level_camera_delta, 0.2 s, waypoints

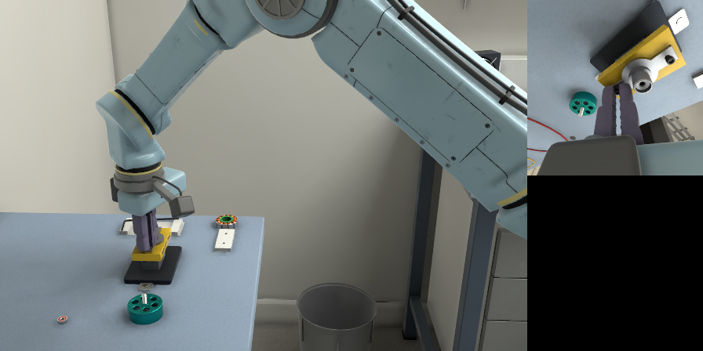R -175 439 781, 0 100 0, 52 0 86, 5. Base. Camera 502, 0 40 92, 100 1 0

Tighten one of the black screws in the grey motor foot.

R498501501499610500495 B500500500
